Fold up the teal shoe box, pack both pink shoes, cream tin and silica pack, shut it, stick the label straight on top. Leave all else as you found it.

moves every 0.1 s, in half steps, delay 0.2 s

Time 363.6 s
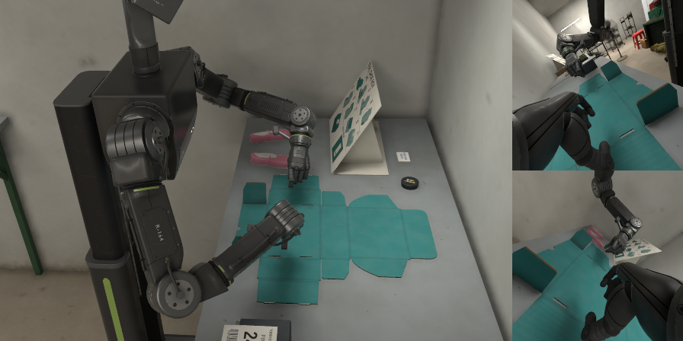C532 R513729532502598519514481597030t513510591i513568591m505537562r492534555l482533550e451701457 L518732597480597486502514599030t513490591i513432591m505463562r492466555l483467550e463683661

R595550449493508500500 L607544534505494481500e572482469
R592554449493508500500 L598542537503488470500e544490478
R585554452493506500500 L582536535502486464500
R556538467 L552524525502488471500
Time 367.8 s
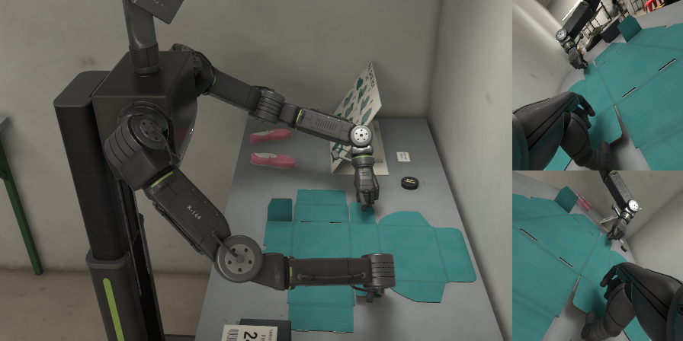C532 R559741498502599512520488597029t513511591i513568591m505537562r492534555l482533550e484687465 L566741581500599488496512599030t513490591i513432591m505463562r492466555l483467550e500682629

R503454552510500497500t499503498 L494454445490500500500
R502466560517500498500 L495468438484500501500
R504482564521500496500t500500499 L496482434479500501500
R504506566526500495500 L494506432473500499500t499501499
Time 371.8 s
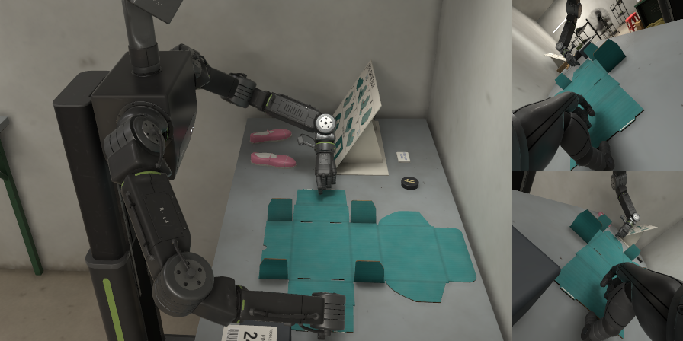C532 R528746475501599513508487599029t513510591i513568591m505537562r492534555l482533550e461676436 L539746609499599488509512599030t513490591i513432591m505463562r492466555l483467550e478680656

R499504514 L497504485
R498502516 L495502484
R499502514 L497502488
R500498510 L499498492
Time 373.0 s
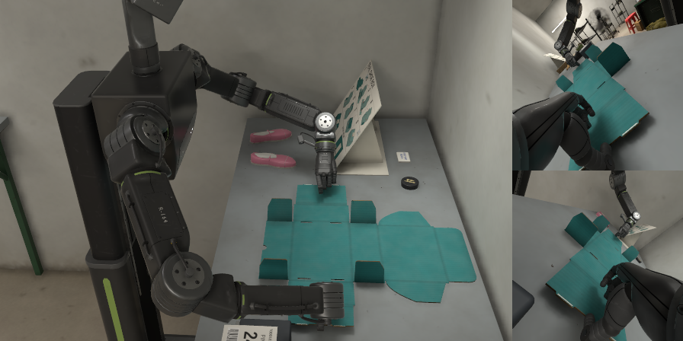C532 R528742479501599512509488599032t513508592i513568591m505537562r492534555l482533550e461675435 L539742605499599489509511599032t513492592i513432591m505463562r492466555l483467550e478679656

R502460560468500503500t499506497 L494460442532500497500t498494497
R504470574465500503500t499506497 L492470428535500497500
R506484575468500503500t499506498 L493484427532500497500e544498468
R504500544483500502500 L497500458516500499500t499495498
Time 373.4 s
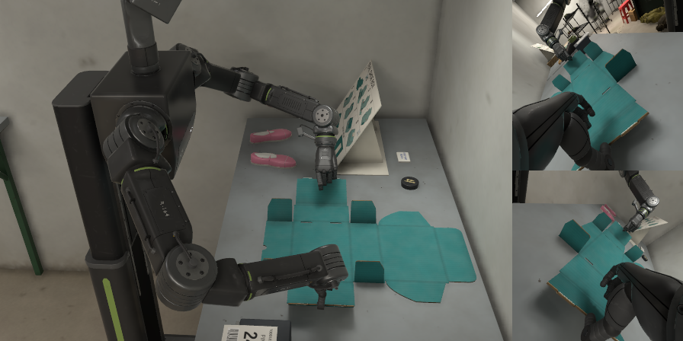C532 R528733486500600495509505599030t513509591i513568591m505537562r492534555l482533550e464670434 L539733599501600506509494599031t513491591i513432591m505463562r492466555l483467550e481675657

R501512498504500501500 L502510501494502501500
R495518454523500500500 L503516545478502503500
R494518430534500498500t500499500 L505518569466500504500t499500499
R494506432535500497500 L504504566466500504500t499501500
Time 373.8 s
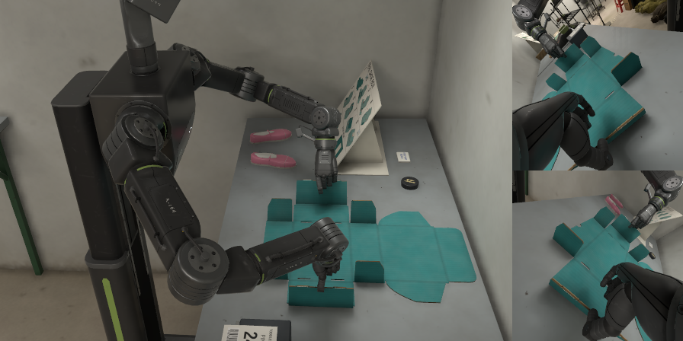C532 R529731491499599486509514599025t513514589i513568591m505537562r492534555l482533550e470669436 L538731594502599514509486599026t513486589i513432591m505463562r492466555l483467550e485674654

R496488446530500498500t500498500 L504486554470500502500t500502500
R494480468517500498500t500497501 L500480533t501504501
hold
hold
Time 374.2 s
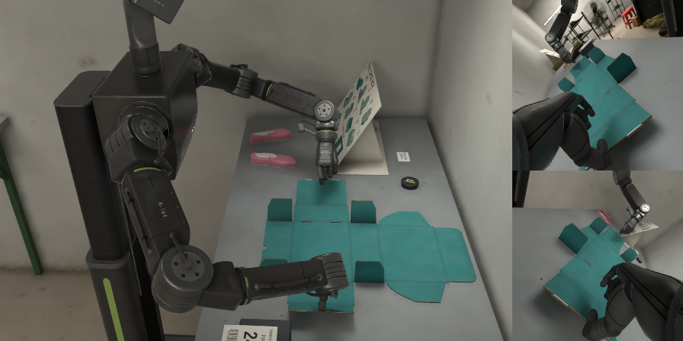C532 R528732480500600506509494599026t512513590i513568591m505537562r492534555l482533550e462669432 L540731604500600495509505599026t512486590i513432591m505463562r492466555l483467550e479674659

hold
hold
hold
hold
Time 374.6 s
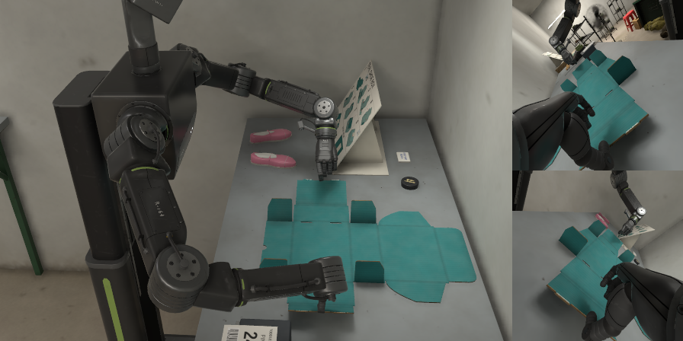C532 R528731479500600507509493599029t512511590i513568591m505537562r492534555l482533550e461668431 L539730605499600493509507599029t513489590i513432591m505463562r492466555l483467550e479673660

L496500502
R496500502 L496500502
L496500502
hold
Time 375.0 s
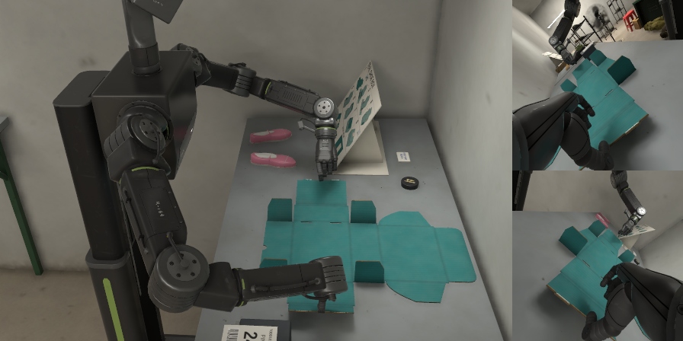C532 R528731479500600507509493599029t512511590i513568591m505537562r492534555l482533550e461668431 L539731605499600493509507599029t513489590i513432591m505463562r492466555l483467550e478673660

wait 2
Lt501502503i500497505m500500504r500500501
Lt503507510i501491512m499497518r500502510l500501503
Lt500514513i502484513m498479536r498490535l500500521
Lt499518509i503485508m499459537r496467545l497481538
Lt499514504i504489502m499451525r497445535l494451534
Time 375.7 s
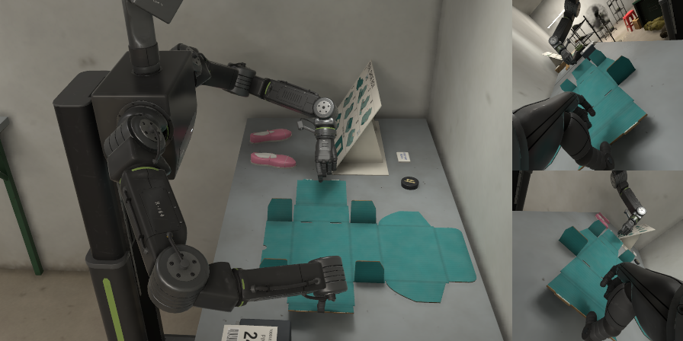C532 R528731480500600507509493599029t512511590i513568591m505537562r492534555l482533550e461668431 L539731605499600493509507599033t514491594i513428597m505464567r492467558l483468551e478673660

Lt500508500m500470510r499457516l493446516
Lt499504500m500484501l497465500
Lm500493500r501488498l499484494
Lt499501500m500494499
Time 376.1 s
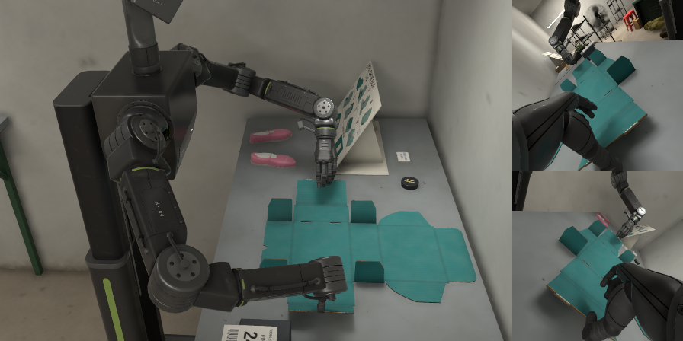C532 R528731480500600507509493599029t512511590i513568591m505537562r492534555l482533550e461668431 L539731605499600493509507599081t514509604i517411604m503418606r488422604l477428592e478673660

Rt501498503i500502504m500500503r500500501
Rt502493509i501508510m499503517r500499509l500500502
Rt501487513i502516513m498521536r499507531l501500519
Rt500482510i503517509m499541539r497536545l498517538
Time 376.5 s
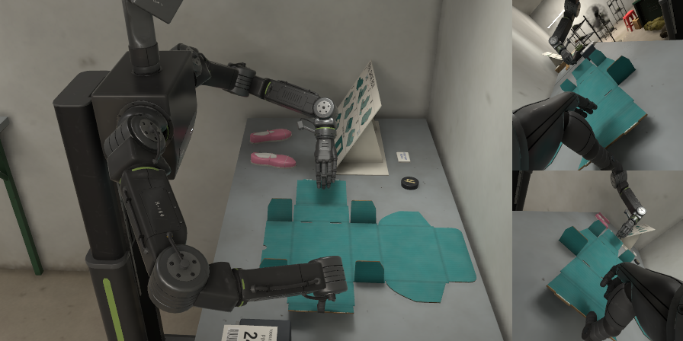C532 R528731480500600507509493599029t513511591i513569592m505537563r492534555l482533550e461668431 L539731605499600493509507599081t513511603i517411604m503410605r489410602l476413586e478673660

Rt500485505i504510504m499549526r498550538l493546536
Rt500492500i503503500m500536508r499548518l493550520
Rt499497499i502501500m500518500r500525502l496539500
Rr500513498l500515495
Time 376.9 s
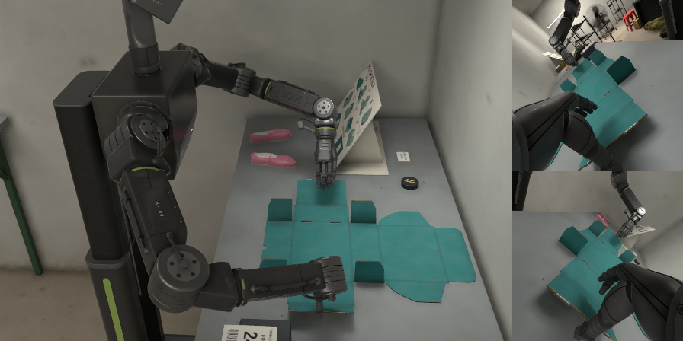C532 R528731480500600507509493599074t513493604i516588604m503572605r490560601l480547587e461668431 L539731605499600493509507599081t513511603i517411604m503410605r489410602l476412586e478673660

Rl500508496
hold
hold
hold
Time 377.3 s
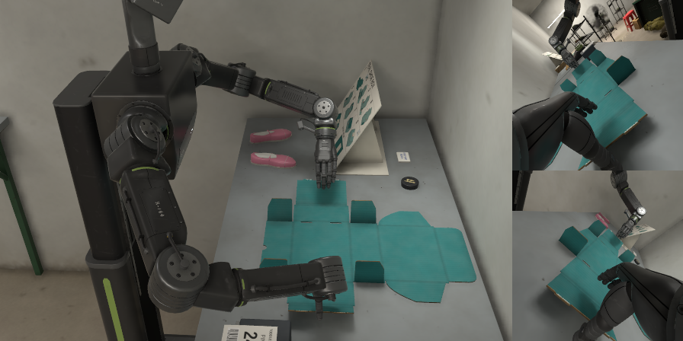C532 R528731480500600507509493599080t513490603i518588605m503589605r489589603l476585587e461668431 L539731605499600493509507599081t513511603i517411604m503410605r489410602l476412586e478673660

R523474525499500502500t500507501i500498501m500498500r500498500l501499501 L474472478500500487500t500498501i500502501m500503500r500503500l500501501
R549452551498500503500t500513501i500492501m500492500r500492500l501495503 L448446455499498474500t500493501i500507501m500508500r500508500l500505503
R570440574496498505500t500516501i500488501m500488500r500489500l501491504 L429432438501498466500t500488501i500512501m500512500r500512500l501509505
R576446581495500506500t500514500i500488500m500488500r500489500l500492504 L420438431501498463500t500488501i500512500m500512500r500512500
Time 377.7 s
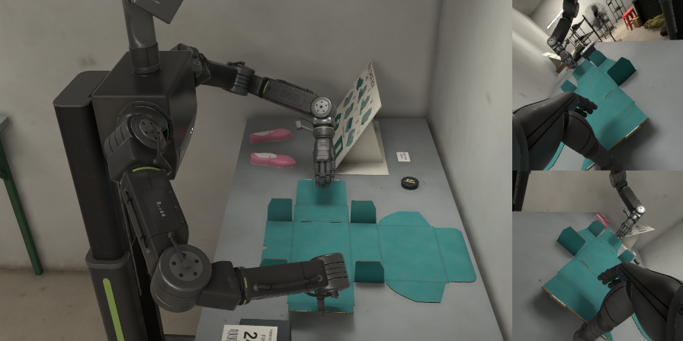C532 R530729482500600507509493599080t513493604i518588605m504588605r489589602l476587586e462668432 L537728603504600494509506599081t513510603i517412605m503412605r489412602l476412586e477672661

R581462585494500505500t500513500i500490500m500488500r500489500l500492503e597500567 L418456427500500460500i500511500m500512500r500512500l501508503
R583480586494500505500t500512500i500489500m500488500r500489500l500491502e598500580 L419474425499500459500i500511500m500512500r500512500l500510502
R584502587495500504500t500508500i500488500m500488500r500489500l500487501e595502593 L422496428499500462500t500497498i500512500m500512500r500512500l500510501
R578516582495500504500t500502500i500500499m500499500r500494500l500493500 L428512432498500466500t500493499i500510500m500510500r500505500l500511500
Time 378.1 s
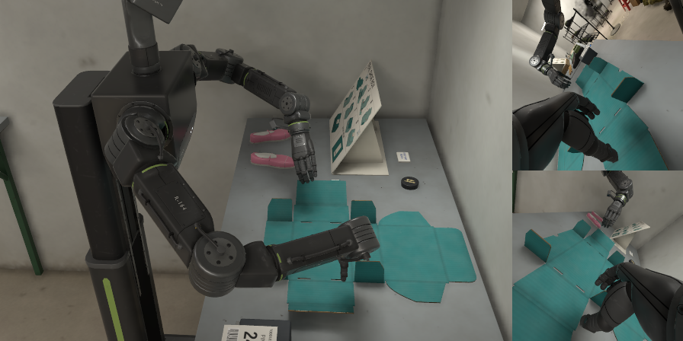C532 R544720496495600504509497600050t513510604i518573606m504573605r489575602l477577591e477669441 L524719591527596496509502600057t513496606i517427605m504426605r489426602l477423591e468665669

R552516557496500502500t501511498i500497499m500499499r500495500l500495500 L433524439499500469500t500490500i500505500m500505500r500505500l500505500
R524508528t500499500i500497500m500497500r500498500l500498500 L440528447498500470500t500489500i500503500m500503500r500503500l500504500
Rt500505499i500495500m500497499r500496500l500497500 L458520463499500479500i500506499m500503499
Rt501516496i500488499m500492499 L477508480t500500499i500501500m500501500
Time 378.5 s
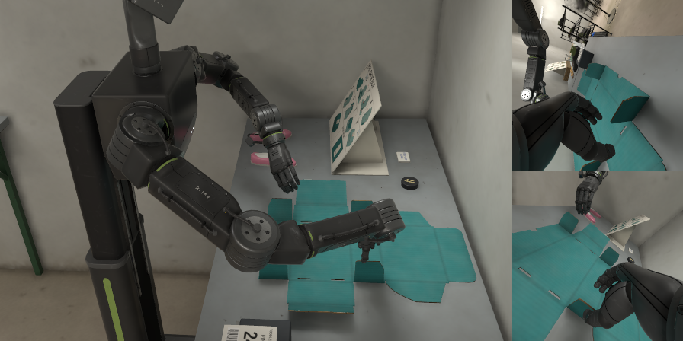C532 R556723509492600501509500600035t513519604i518567605m504568605r489566602l477567592e492669457 L513721580547588496509500600039t513489605i517438605m504437605r489435602l477434592e463668669

Rt500498500i500498500m500497500l500498500 Lt500499500r500501500
Rt500506499i500495499m500497500 L498500499t500499500
Rt499489503i500504501m500501501
hold
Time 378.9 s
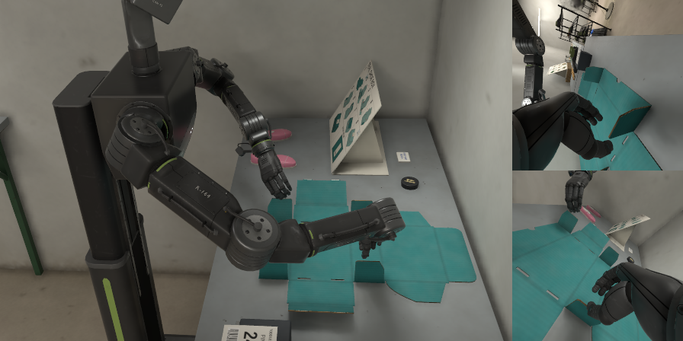C532 R557723509493600501509500600021t513526603i518558605m504561605r489563603l477564592e493669458 L509723576553585495509500600034t513485604i517439605m504439605r489438602l477436592e460673668

hold
Rt500497500
R498498499
hold
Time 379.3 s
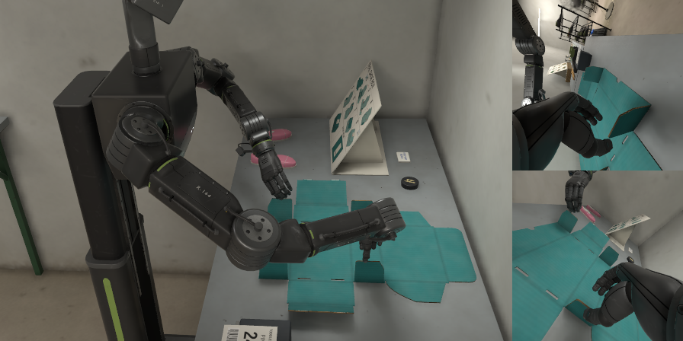C532 R557723509493600501509500600031t512518605i518561606m504562605r489563603l477564592e493670458 L509723576553585495509500600032t513483604i517439605m504438605r489438602l477436592e460673668

R498498499
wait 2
R497522498t500505500i500494500m500495500r500494500l500495500 L498522499t500495500i500505500m500505500r500505500l500505500
R497542498 L498542499500502500500
R497546498t500505500i500494500m500495500r500494500l500495500 L498546499t500495500i500505500m500505500r500505500l500505500
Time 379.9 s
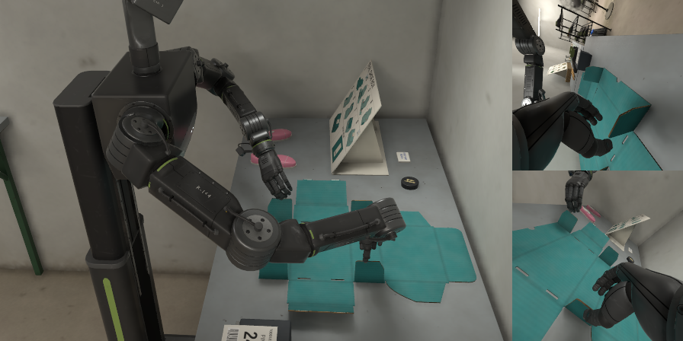C532 R557723509493600501509500600032t512517604i518561606m504562605r489563603l477564592e493669458 L509723576553585495509500600032t513483604i517439605m504438605r489438602l477436592e460673668

R498534499t500504500i500494500m500495500r500494500l500495500 L497532500t500496500i500506500m500505500r500505500l500505500
R497518500t500504500i500494500m500495500r500494500l500495500 L497518500t500496500i500505500m500505500r500505500l500505500
Rt500504500i500494500m500495500r500494500l500495500 L497508498t500496500i500506500m500505500r500505500l500505500
R496502502t500504500i500493500m500495500r500494500l501495500 L498504496t500496500i500506500m500505500r500505500l500505500
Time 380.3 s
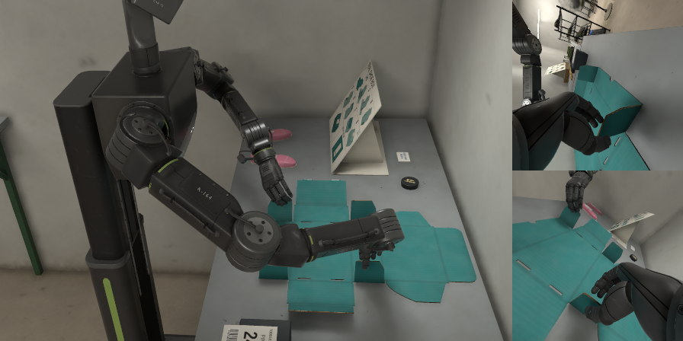C532 R557730508493600501509500600020t513523604i518555606m504556605r489556603l476558592e492672460 L510730576553585495510500600021t513478604i517445605m504444605r489444602l477442592e459676666

R499502502t500504500i500493500m500495500r500494500l501495500 L498502496t500496500i500506500m500505500r500505500l500505500
R499502502t500505500i500493500m500495500r500494499l500495500 L498502496t500495500i500506500m500505500r500505500l500505500
R499502502t500505500i500495499m500495500r500494499l500495500 Lt499495500i500506500m500505500r500505500l500505500
Rt500505500m500495500l500495500 L497502498t499495500i500505500m500505500r500505500l500505500
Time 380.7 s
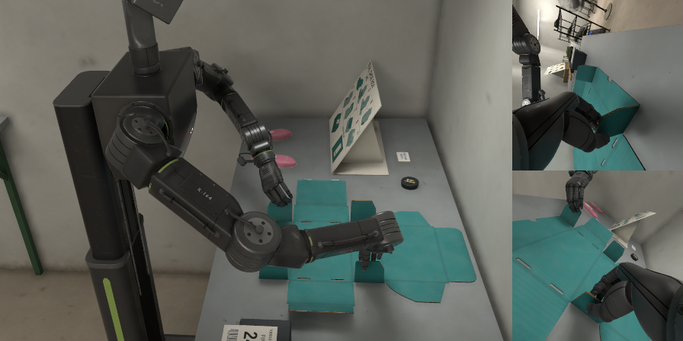C532 R557731509493600501509500600008t513527605i518547606m504550605r489548603l477551592e492673461 L509731576553585495510500600010t513474605i517452606m504450605r489450602l477448592e459677666

R497502500t500501500m500495500l500495500 L497502498t500495500m500505500r500505500l500505500
Rt501513495i499493497m500498498r500495500l500493500 Lt501494498i500505498m500501499r500507500l500507500
Rt503525488i499487494m500496496 Lt502482492i499511495m500503497
Rt505533482i498483492m500495496 Lt504472485i499516492m500505496
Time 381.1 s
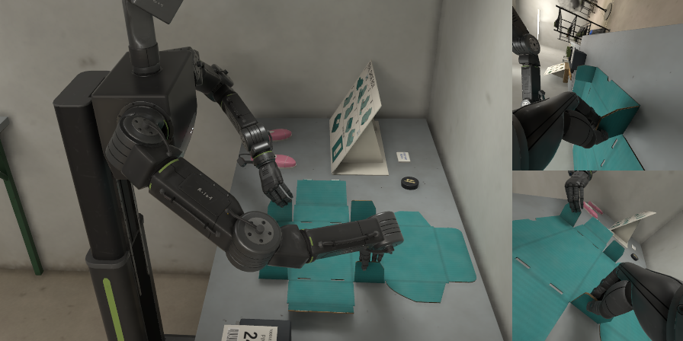C532 R557731509493600501509500600001t512529605i518542605m504544606r489543602l477545592e492673461 L509732575553585495510500600001t512470605i517456606m504456605r489456602l477454592e459677666

Rr501495498 L498500499t505469483i498517491m500506496r501506497
Rr502494497 Li499518491r502507497l500501500
Rl501498499 Lm501506497r502507496
hold
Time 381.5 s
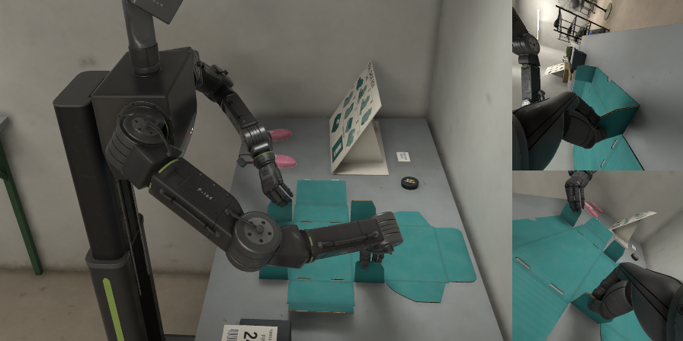C532 R557731509493600501509500600000t513531604i518540605m503542603r489541603l476541592e492673461 L509732575553585495510500600000t513468604i517458605m503457604r488459603l477459592e459678665

R497502500 L498502499m501505498
R494506501 L500504500
R493510500 L506506499501498508500
L514506498503498522500
L522504497503498535500
L529504495504500544500
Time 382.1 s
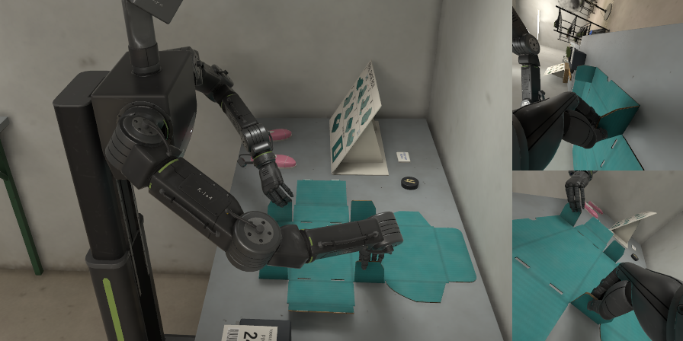C532 R557732509493600501509500600000t513531604i518540605m503541603r490541603l476540592e492673461 L510732575552585495510500600000t513468604i517458605m504458604r489459603l476460592e459678665

L532504494505500546500
L534506496503500548500m500505498r501504498
Rl500499500 L534508496503500548500
L536508495505498546500
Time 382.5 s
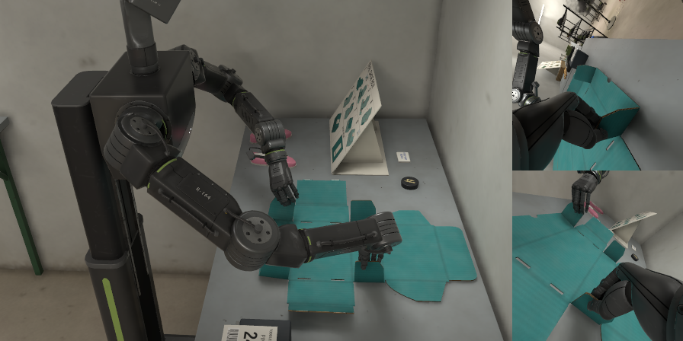C532 R557732509494600501508500600000t512531604i518540605m503541603r490541602l476540591e493673462 L512731575531595497509500600000t513468604i517459605m504459603r489460602l476460592e469677663

L538510494504498538500
L542514492502500524500
L542518492
L543526493
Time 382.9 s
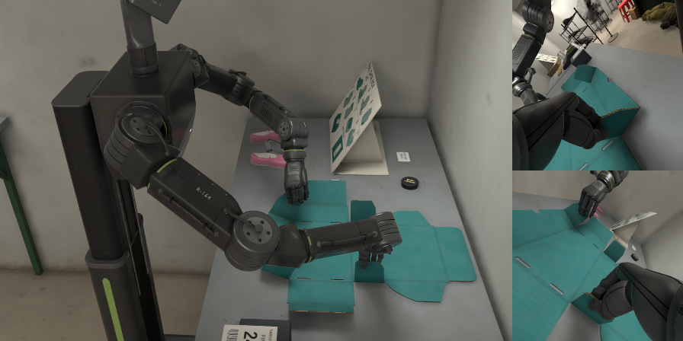C532 R557732509494600501509500600000t512531604i518540605m503541603r490541602l476540592e493673461 L518730574505600500509500600000t513468604i517459605m503459603r489460602l476460592e478679657

L542532494
L538540496
L531544496t504471485i498518491m501507495r501502499
L524548498
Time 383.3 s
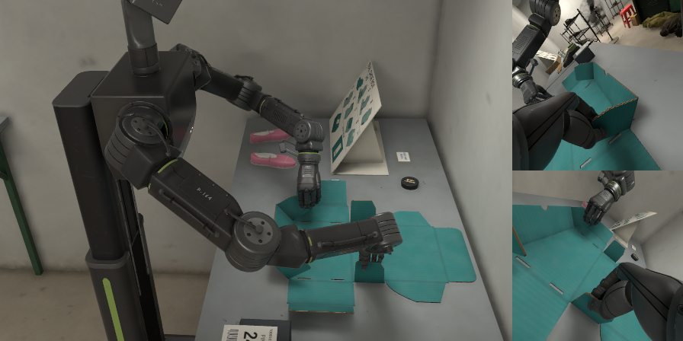C532 R557732509494600501509500600000t512531604i518540605m503541603r490541602l476540592e492673461 L525733573499600500510500600000t513467604i518458605m503457605r489461602l476460592e483681651

L516546499
L506538499t505473486m501510494
R490508500498502493500i498485492m501498499r501494496 L499528502
R482506501497502478500
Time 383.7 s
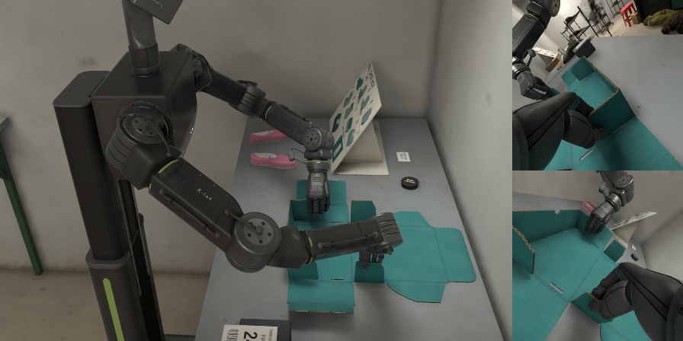C532 R557732509493600501509500600000t513531604i518540605m503541603r490541602l476540592e492673461 L531739572499600500509500600000t512466603i518457606m503456605r490463600l476460592e485684647

R475506503497500465500 Lt505472485m500507496r500501500
R469506504497500458500
R468506506497500458500
R466508504497500458500e446504449
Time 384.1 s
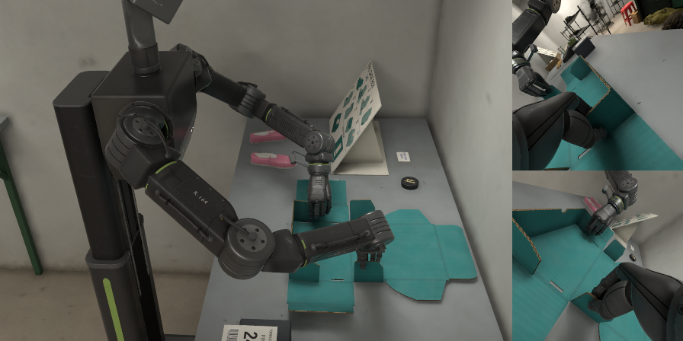C532 R555731509505600499509500600000t512531604i518541605m504542603r489541602l476540592e488674456 L532741572500600500509500600000t512466603i518457606m504456605r490463601l476460592e485684646

R465510506497500458500
R462510506497500455500
R458512506497500458500
R454514508497500458500
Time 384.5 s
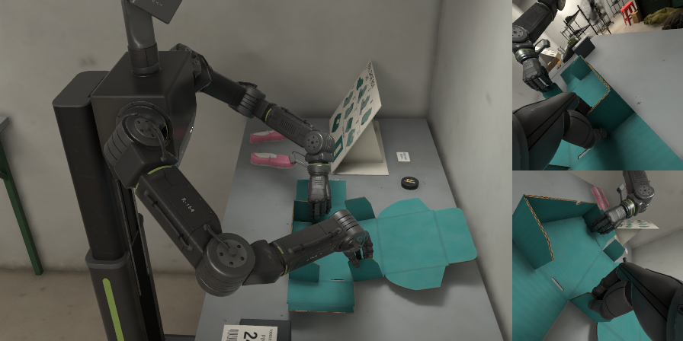C532 R552731510532595497509500600000t512531604i517541605m504542603r489541602l476540592e479675446 L532741572500600500509500600000t512466603i518457606m504456605r490464601l476460592e485684646

R448518508498500463500
R446524511498500466500
R447530510499500474500
R451536508499500482500
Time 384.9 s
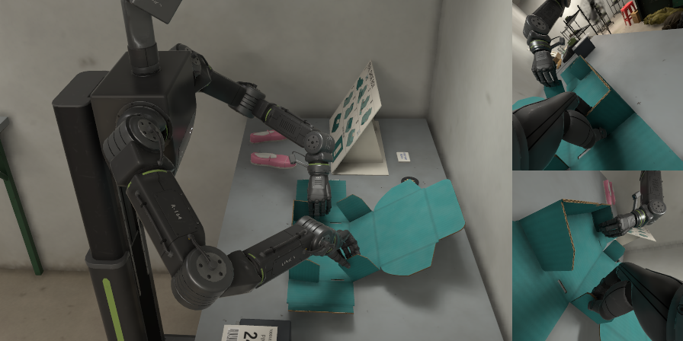C532 R545732510555583495509500600000t512531604i517541605m504542603r489541602l476540592e468677440 L532741572500600500509500600000t512466603i518457606m504456605r490464601l476460592e485684646

R458540506500500490500
R466544504499500494500
R475538506t509531483i498485493r502495497
R486526512
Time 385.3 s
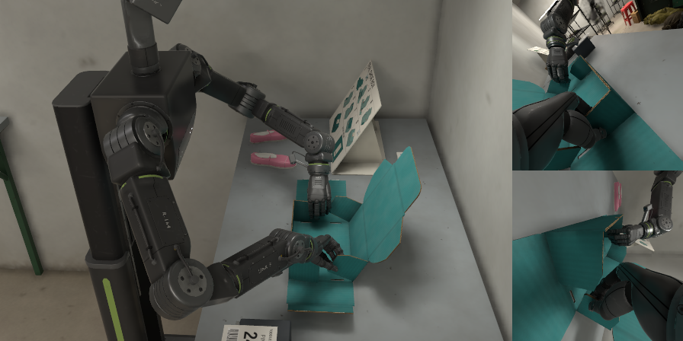C532 R538736512567574494509500600000t510531604i517541605m504542603r489541601l477541592e459683440 L531741572500600500509500600000t512466603i518457606m504456605r490464601l476460592e485684646

R494516518
R497510523t510531483r501497498l499498499
R497508523
hold
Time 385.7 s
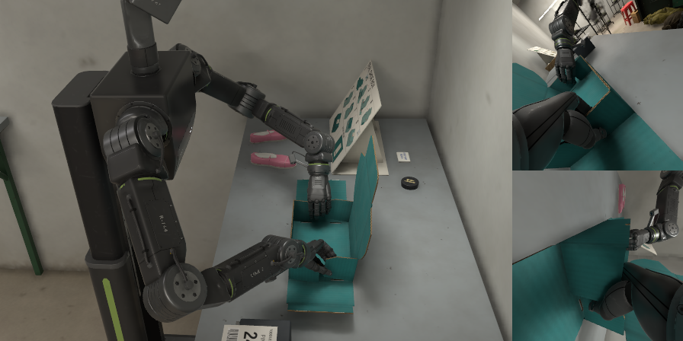C532 R535740513568573494508501600000t510531604i518541605m504542603r490540600l477540592e457686441 L531741572500600500509500600000t512466603i518457606m504456605r490464601l476460592e485684646

R497506513502502501500i497483492r500499499l497499500
hold
hold
Rt510531484m500497499r499500500
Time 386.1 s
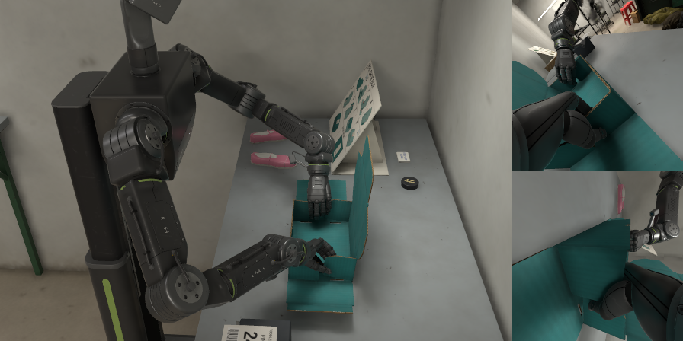C532 R535740515568573495508500600000t511531604i518542605m504542603r491540600l477540591e457687442 L531741572500600500509500600000t512466603i518457606m504456605r490464601l476460592e485684646

Rt510531483l501498499 Lt505474486i498518491r500501500
L495514504t502486495i499509497m500504499
L495510504t500501500i501500500m500499500r500499500
L496504505i500499500l500499500
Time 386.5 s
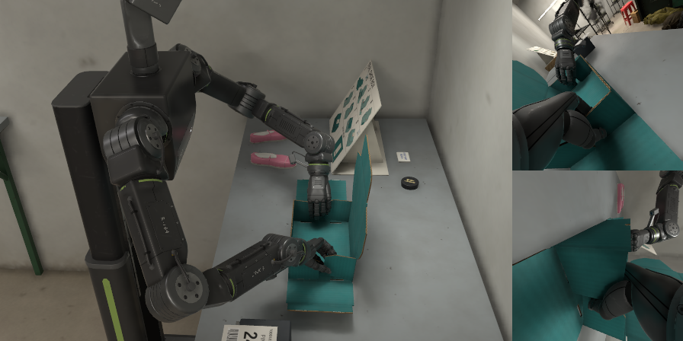C532 R536740515568573494509499600000t512532604i518542606m504542603r490541600l477540592e457688443 L531741572500600500509500600000t512466603i518457606m504456605r490464601l476460592e485684646

L500498507t500502500i500498500m500498500r500497500l500498500
Ri497481491m500496498r501499500l500499500 L510486507i500497500m500497500r500496500l500497500
L524478505t500502500i500494501m500496500r500495500l499496500
R497502500 L536474502t500509500i500488498m500491500r500489501l500486501
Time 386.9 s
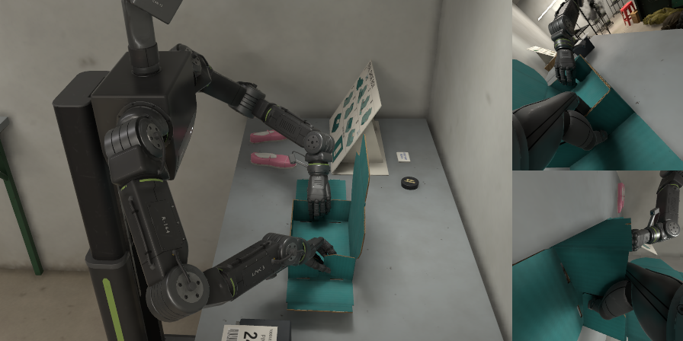C532 R536741516568573494509500600000t513532604i518542606m504542603r489541600l477540591e457688443 L531741573500600500509500600002t512470604i518456606m504454605r490463600l476459592e485684647

L544474496t501516500i500478497m500488500r499481502l500483500
L536480480t501519500i500479498m500486500r499479502l501479500
L519488459t501519501i500479500m500485501r500479501l500482500
L504494445t500514500i500486501m500484500r500480500l500482499
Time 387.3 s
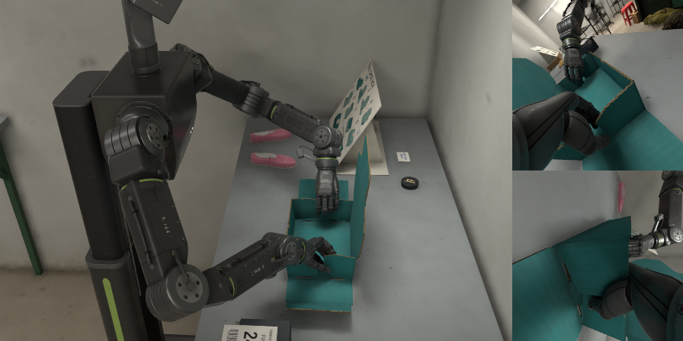C532 R535741516568573494509500600000t513532604i518542606m504542603r490541600l477540592e457688443 L538736573500600500510500600024t512480604i518443604m504444605r490448602l476445592e488683645

R497506500 L497496448m500487500l501488499e520504470
R497510500 L494490462
R498516503 L493478480l501498499
R499516502m500495497r500500501 L488454499r500499500
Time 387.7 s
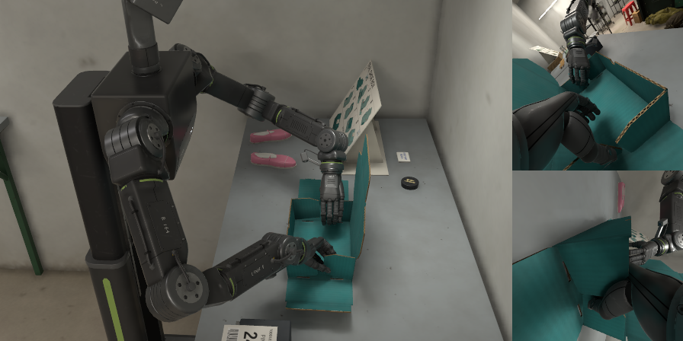C532 R535741516568573494509500600000t513532604i518542606m504542603r490541600l477540592e456688443 L539735564500600500510500600058t512497604i518425605m504426605r490426602l476424591e492684639

L487424513
R498514499 L482422537498500503500
Rt509530484r500499499 L478442561492500507500
L480472588487500510500
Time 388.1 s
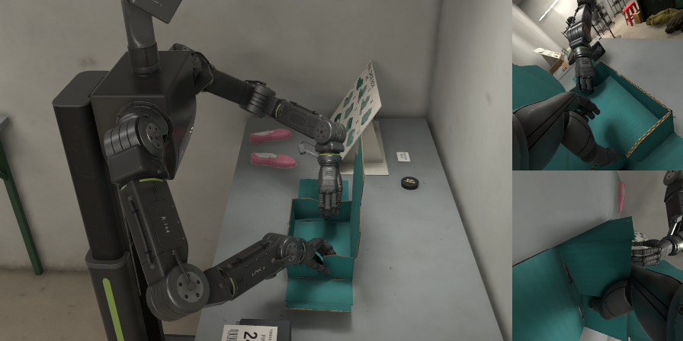C532 R535741516567574494510500600000t513532604i518543606m504542603r490541601l477539592e457688444 L537726564500600500509500600060t512497604i518425605m504425605r490424602l478426592e493681641

Rt504530484i497480490 L491496607483498509500
L504508614482498507500
L514516617482496501500
L515520615481498498500
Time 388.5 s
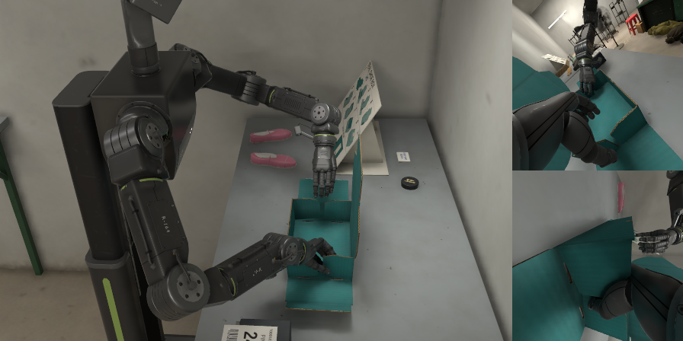C532 R535742516566575494510500600000t512532604i518543606m504542603r490541600l477539592e457688443 L535721579496600492509508599060t512497604i518425605m504424605r490424602l478426592e487677652

R498510499 L514524614482498497500
L509530613485500496500
L503536611487500497500e475492519
L496544608488502499500e482494514
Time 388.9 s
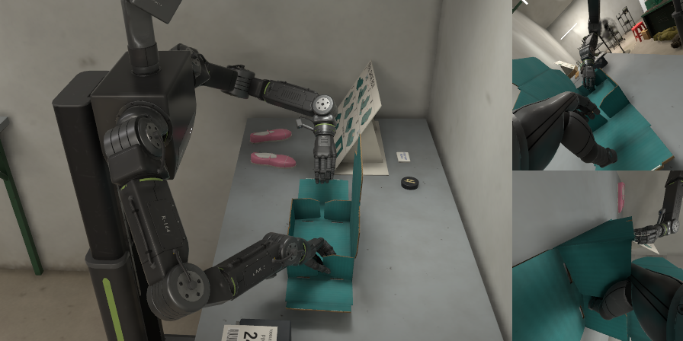C532 R535742516566575494510500600000t512532604i518543606m504542603r490541600l477539592e457688443 L537724600497598480507520598060t512497604i518425605m504424605r490424602l478426592e478675659

L488548604488502499500e491488511
L486538580491502498500e501488508
L492520544
L496508515
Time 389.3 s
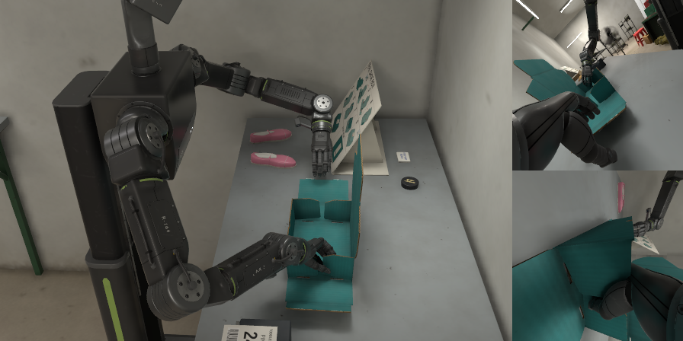C532 R535742517566575493510500600000t512532604i518543606m504542603r490541600l477539592e457688443 L537732619497596472509528596060t512497604i518425605m504424605r490424602l478426592e474673662

hold
hold
L500498497
hold
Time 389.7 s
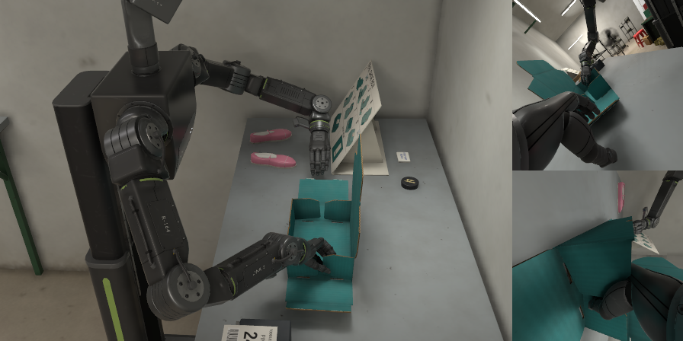C532 R535742517566575493510500600000t512532604i518543606m504542603r490541600l477539592e457688443 L536734622498596471509529595060t512497604i518425605m504424605r490424602l478426592e474672663

Rt506530484r500500501
L502498497
hold
Rr500498499
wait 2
